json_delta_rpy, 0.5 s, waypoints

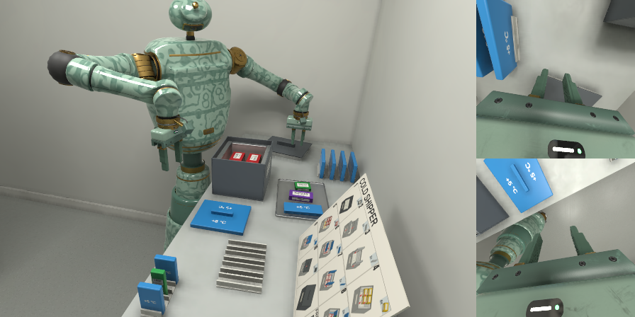R 396 -330 1092, 0 0 -100, 36 -93 0, 56. L 396 329 986, -1 0 -100, -86 -50 1, 30. Base. Camera 1123 -723 1498, -66 61 -44, 67 74 2

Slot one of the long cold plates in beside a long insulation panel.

{"right": {"position": {"x": 0.5, "y": -0.3, "z": -0.3}, "rotation": {"roll": 0.0, "pitch": 0.1, "yaw": 0.0}}, "left": {"position": {"x": 0.3, "y": -0.4, "z": 0.0}}, "base": {"forward": -1.6, "left": 41.3, "turn_left": -6.1}}
